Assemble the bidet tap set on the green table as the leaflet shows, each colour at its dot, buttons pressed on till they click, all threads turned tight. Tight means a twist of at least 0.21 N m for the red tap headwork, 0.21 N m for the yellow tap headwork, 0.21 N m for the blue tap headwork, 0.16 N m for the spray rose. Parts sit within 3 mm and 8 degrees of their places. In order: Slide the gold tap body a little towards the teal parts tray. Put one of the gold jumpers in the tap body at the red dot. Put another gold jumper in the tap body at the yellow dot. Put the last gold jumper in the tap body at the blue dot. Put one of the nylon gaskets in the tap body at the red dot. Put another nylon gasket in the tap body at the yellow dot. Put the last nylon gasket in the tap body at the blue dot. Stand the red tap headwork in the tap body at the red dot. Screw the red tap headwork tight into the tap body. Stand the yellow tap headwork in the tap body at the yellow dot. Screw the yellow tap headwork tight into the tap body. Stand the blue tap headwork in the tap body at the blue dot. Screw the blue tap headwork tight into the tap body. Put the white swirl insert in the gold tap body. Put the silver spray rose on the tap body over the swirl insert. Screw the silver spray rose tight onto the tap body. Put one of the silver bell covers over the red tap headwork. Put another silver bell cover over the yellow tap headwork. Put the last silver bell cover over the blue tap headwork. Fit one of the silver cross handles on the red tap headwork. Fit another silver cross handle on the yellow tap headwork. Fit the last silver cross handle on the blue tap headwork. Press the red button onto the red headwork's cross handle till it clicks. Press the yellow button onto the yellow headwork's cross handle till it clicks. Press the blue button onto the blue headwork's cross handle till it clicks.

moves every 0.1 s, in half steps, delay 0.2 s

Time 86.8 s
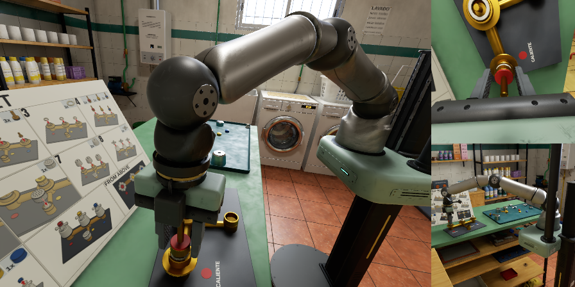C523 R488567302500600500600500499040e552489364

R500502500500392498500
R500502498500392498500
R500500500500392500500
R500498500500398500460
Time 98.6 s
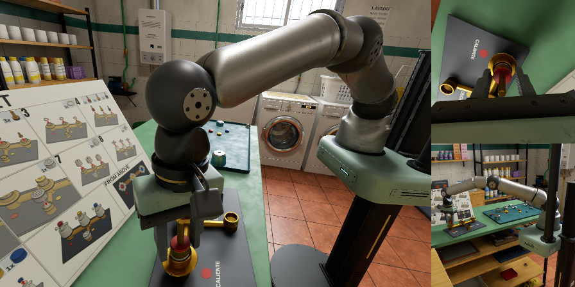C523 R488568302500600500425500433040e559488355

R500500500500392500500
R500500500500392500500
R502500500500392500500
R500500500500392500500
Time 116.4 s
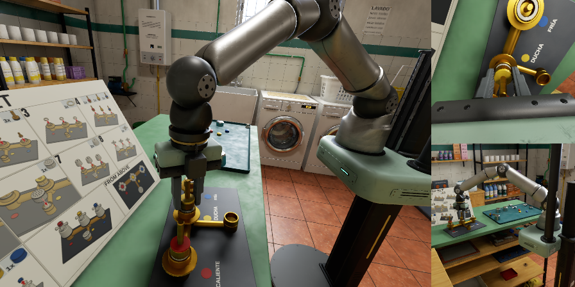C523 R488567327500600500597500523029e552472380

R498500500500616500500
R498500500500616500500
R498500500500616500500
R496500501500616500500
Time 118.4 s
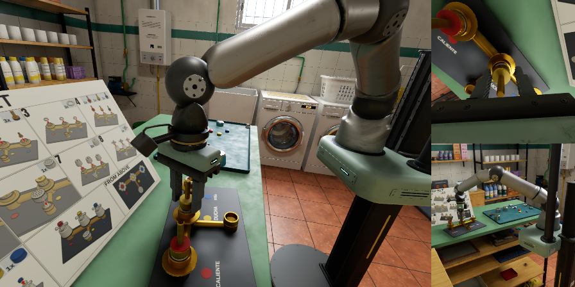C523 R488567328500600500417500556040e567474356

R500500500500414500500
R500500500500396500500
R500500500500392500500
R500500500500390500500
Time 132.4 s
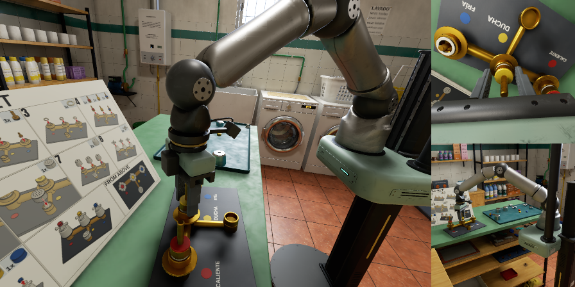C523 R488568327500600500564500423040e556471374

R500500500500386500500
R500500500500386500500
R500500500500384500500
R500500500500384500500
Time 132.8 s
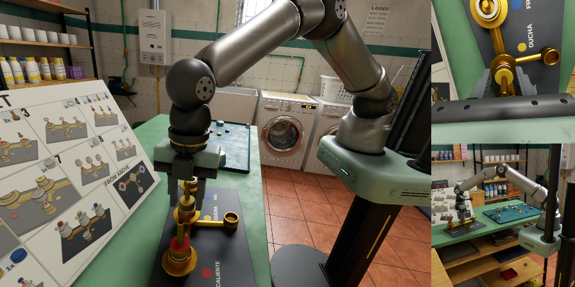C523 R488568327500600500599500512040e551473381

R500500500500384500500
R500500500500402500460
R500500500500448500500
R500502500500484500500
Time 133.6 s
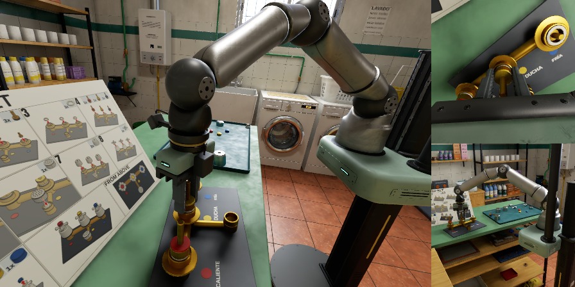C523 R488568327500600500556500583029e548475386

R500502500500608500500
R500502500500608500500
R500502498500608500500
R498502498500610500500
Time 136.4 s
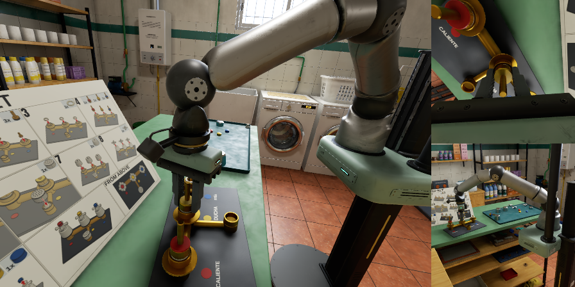C523 R488568327500600500410500544029e566474357

hold
hold
hold
hold
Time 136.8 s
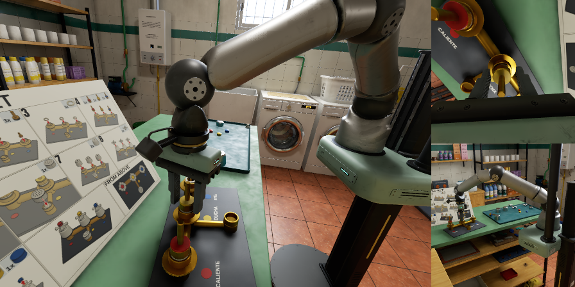C523 R488568327500600500411500545043e566474357

hold
R502470500
R500436502500496502496
R498412511497472507500
R497408525494448513500
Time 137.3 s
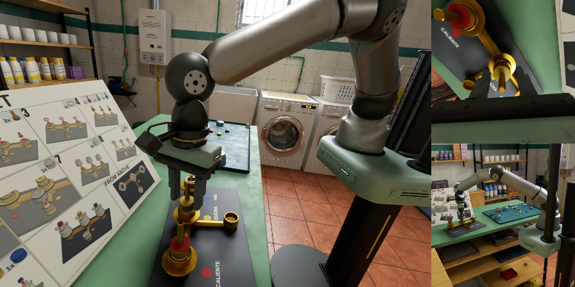C523 R488561328499600500410499544039e567471358

R497426558495436517500
R501454586498432519500
R497484600500428520500
R498506604502426522500
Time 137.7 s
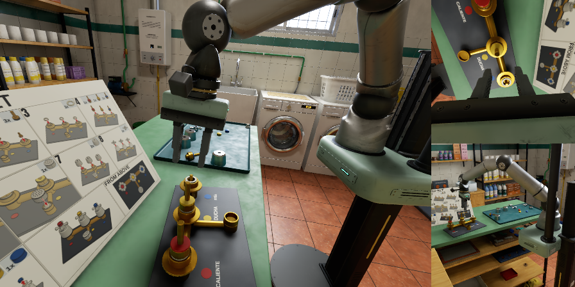C523 R487546339488599494401488500039e574454370

R498524604505424526500
R498530602506424529500
R498532602510422531500
R499534600514424530500
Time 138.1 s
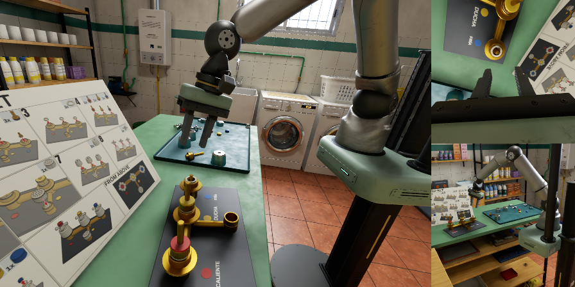C523 R487550362474596486421471446039e575444388

R498534594516430529500
R499530588516436529500
R498528584516440529500
R498530584518442531500e490514612
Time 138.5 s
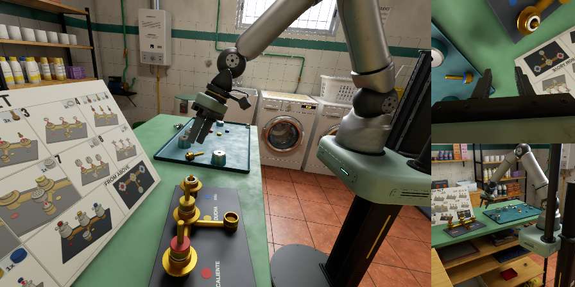C523 R486557383462590479468466411039e573442410

R497530580520442531500e492522616
R499528567523442532500
R498526549525444534500
R498522529525446536500
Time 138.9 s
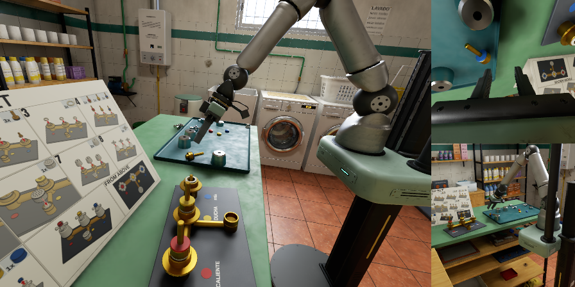C523 R486563400452583473517479404039e571447435

R496518513520454531500
R497510507511476516500
hold
hold
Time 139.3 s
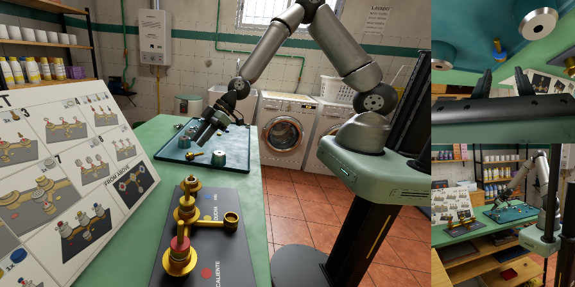C523 R485567404444577469548499412039e571453450

R500500502
hold
hold
R494516501
R488534502
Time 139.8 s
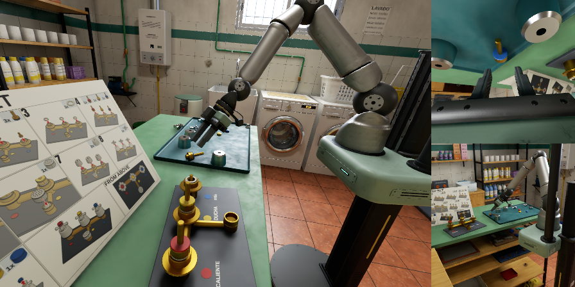C523 R485567404444577469549500413039e570454450

R485542499
R487542496
R491536494
R493526495
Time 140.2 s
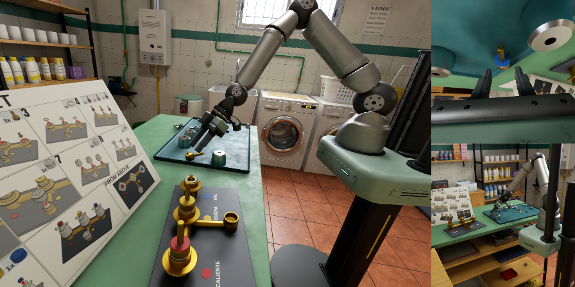C523 R483574404444577469549500413039e564460451

R496514499
R498508498
R498504498
hold
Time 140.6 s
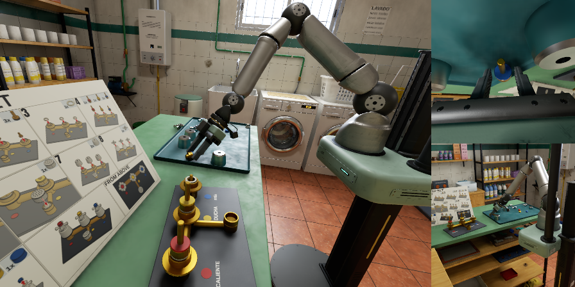C523 R481579403444577469549500413039e561463451

hold
R500500500500500500461
hold
hold
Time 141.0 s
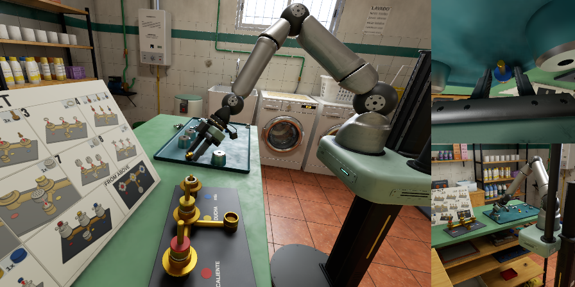C523 R481580403444577469549500413039e561463451

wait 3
R501482496524484508500
R502464487545468513500
R504458467551466512500e513434367
R504462458549468511500e516444356
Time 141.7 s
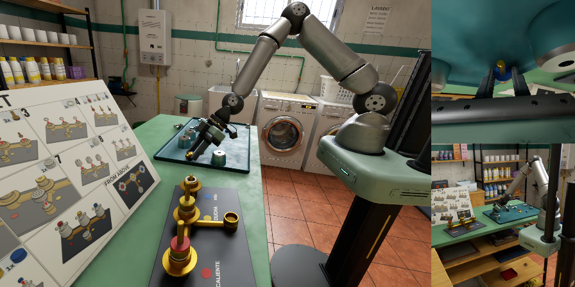C523 R481578403444578471553507416029e561461447

R504466450545470510500
R504470448542472506500
R504476450540474504500
R504478450538474505500
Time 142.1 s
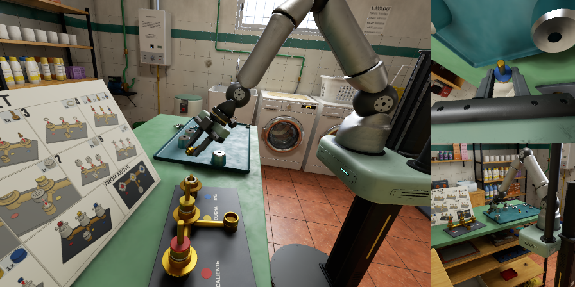C523 R482570393442581487571542443029e566447410

R504480450540474504500
R504480450541474502500
R504480450541474500500
R504480448541472500500
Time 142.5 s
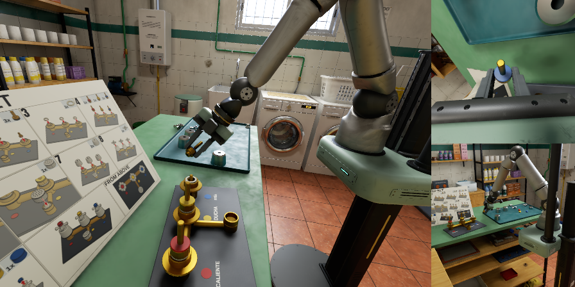C523 R483565382442581499578556473029e575447383

R504478440549466499500
R505474432554462495500
R506472427560460494500
R508476427566458491500
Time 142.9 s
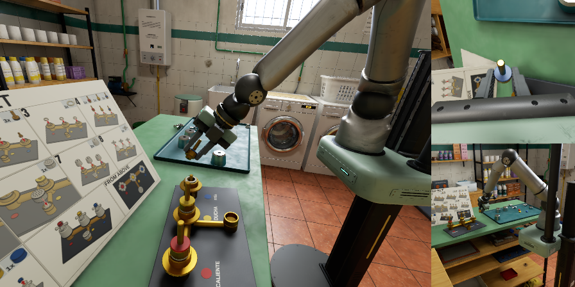C523 R485561370441580512581557513029e587453358

R508488435565458487500
R505502452562462484500
R501512473560464482500
R502518487557466481500
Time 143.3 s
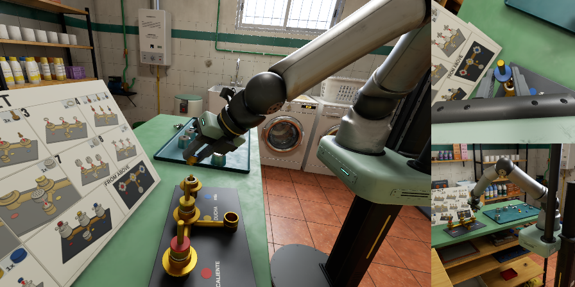C523 R486557356441574531573533560029e597465342

R502514498538476486500
R500506500515490495500
R500502500
hold
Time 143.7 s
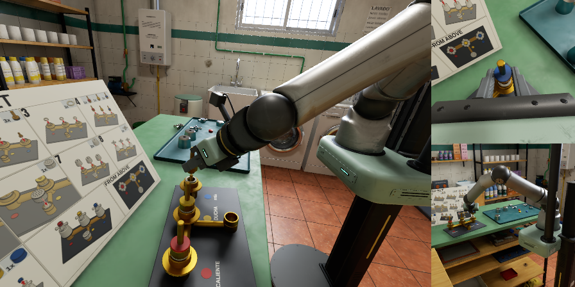C523 R486560353441568544560500580029e597471337

hold
R502502500
R502504498
R501508496
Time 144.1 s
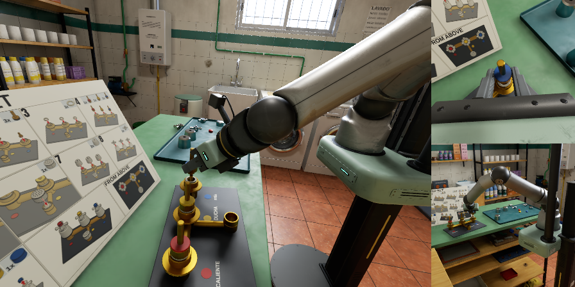C523 R486560353441568544560500580029e596471337

R502510498
R500510500
R500510500
R500510500
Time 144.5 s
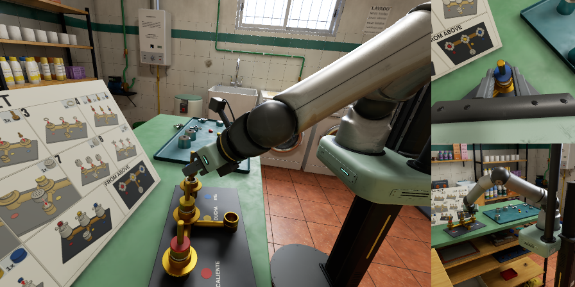C523 R487562352441568544560500580029e596472337

R500510500
R500510500
R500510500
hold
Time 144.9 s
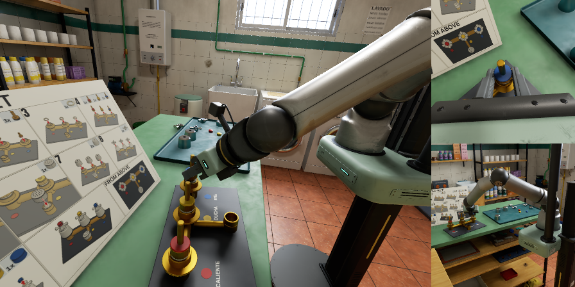C523 R487565353441568544560500580029e596474336

hold
R500500500
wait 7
R500500500500500500516
hold
hold
hold
hold
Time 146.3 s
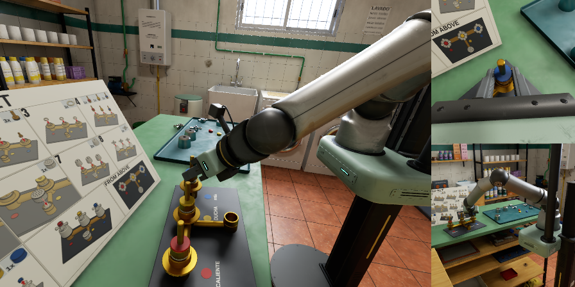C523 R487565353441568544560500580029e596474336

hold
hold
R500506500494490479500
R500510502488478449500
R497506505481470436500e394422633
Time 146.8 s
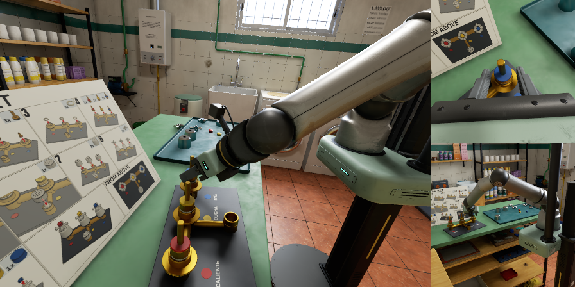C523 R487566352442569543559499581045e593471339

R500504498475464436500
R503502495471460436500
R502500498465458438500e404500625
R501498496468464451500
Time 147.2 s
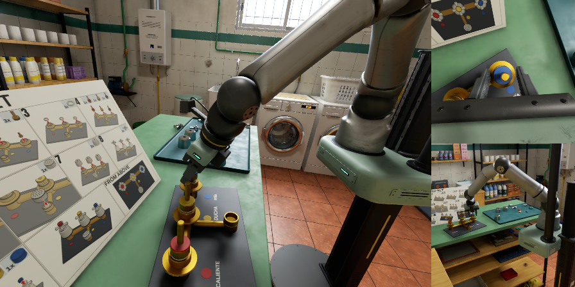C523 R487567353473594521535489593045e570459368

R501498496480478473500
R502498498489492488460
R502500500495498495460
R500500500500500500470
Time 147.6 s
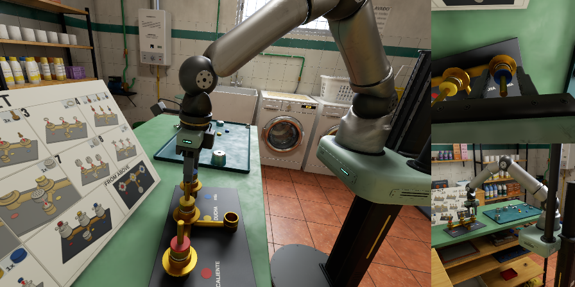C523 R487567352499600501512499599044e560462380

R500500500500500500500
hold
hold
R500502500500550500500
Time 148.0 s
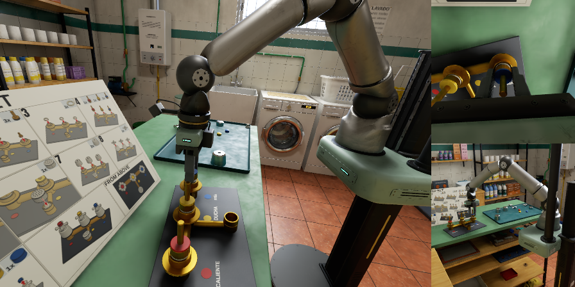C523 R487567352500600500512500599029e560462381

R500502500500600500500
R500502500500616500500e515506464
R500502500500614500500
R500502500500616500500
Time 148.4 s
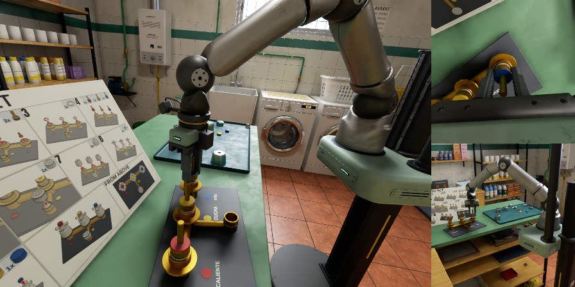C523 R487567352500600500566500576029e562462376

R498502500500618500500
R498502500500616500500e513512463
R498502500500616500500
R498502500502616500500
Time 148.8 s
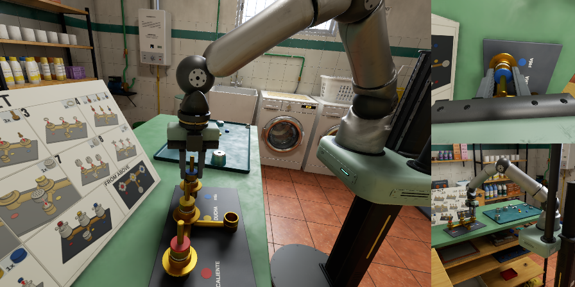C523 R487567352500600500600500508029e564463371

R498502500502616500500
R498502500500616500500e513518465
R498502500500618500500
R498502500500618500500
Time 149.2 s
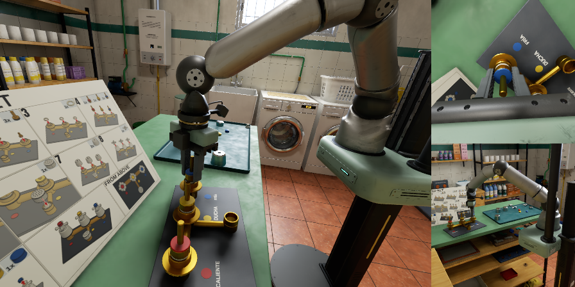C523 R487567352500600500569500427029e566466364

R498502500500616500500
R498502500500616500500e510524467
R498502500500616500500
R498502500500616500500
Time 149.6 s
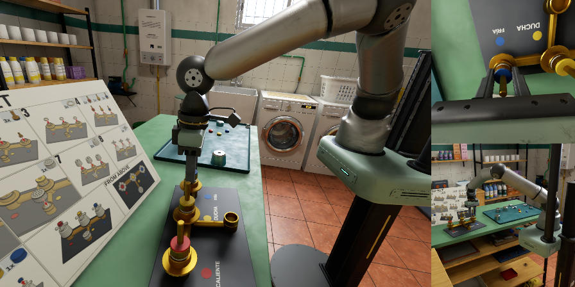C523 R487567352500600500486500401029e569470357

R498502500500618500500e509526472
R498502500502618500500
R498502500502616500500
R498502500500616500500e508528476
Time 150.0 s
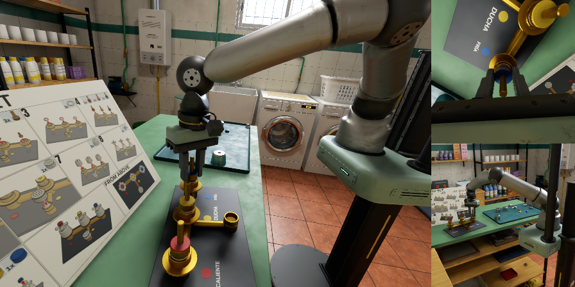C523 R487567352500600500409500459029e572477349

R498502500500616500500
R498500500500616500500
R498500500500616500500e504528481
R498500500500616500500
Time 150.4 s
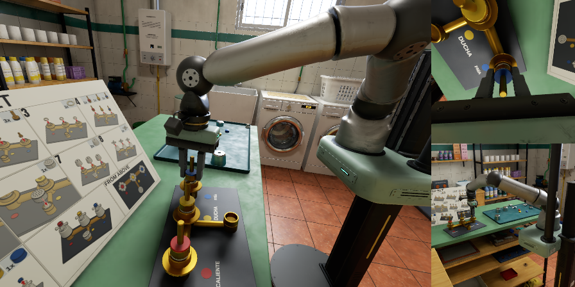C523 R487567352500600500411500545029e574482344

R498500500500610500511
R498500500500568500500
hold
hold
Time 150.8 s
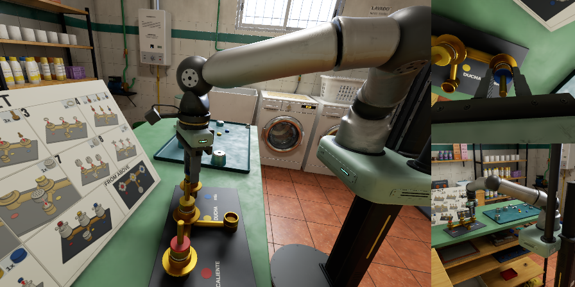C523 R487567352500600500461500592040e574486342

R502502502500492500500
R502502500500452500500e498496502
R500500500500408500500
R500500500500388500500
